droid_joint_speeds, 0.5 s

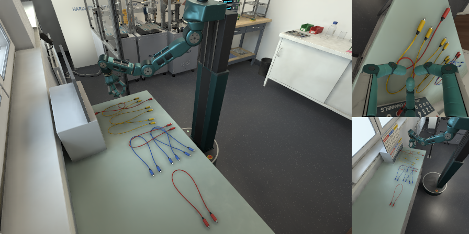R joints 19 50 62 -15 -113 -125, 544 -130 67, -22 46 -86, -7 87 49, 20, tips 0 -18 136, 16 9 136, -16 9 136. Torso joints 659. Base. Camera 748 990 792, -38 -66 -64, -88 48 2

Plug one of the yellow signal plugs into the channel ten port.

[-0.33, -0.37, 0.34, -0.70, 0.05, -0.91, 0.86, 0.000, 0.000, 0.000, 0.000, 0.000, 0.000, 0.000, 0.000, 0.000, 0.000, 0.000, 0.000, 0.000]
